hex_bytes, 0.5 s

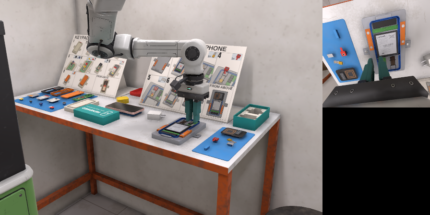R 103 376 1007, 0 100 0, -82 0 57, 17. Base. Camera 432, 0 32 95, 100 1 0

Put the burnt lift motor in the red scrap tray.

713A45886800800800D24800800800
